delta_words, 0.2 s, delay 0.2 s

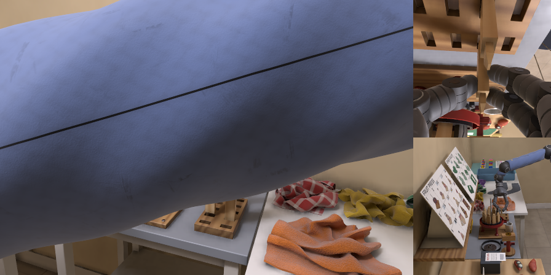R 28 299 657, -60 79 15, -29 -4 -96, 7, tips 0 -15 176, 15 15 178, -15 14 178. Base. Camera 395, 1 24 97, 100 -3 0

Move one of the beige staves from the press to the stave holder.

R left 1 down 8 away 2 tipnear 1 ccw 1 close 7t500513494i500490497m500489496 B500500500
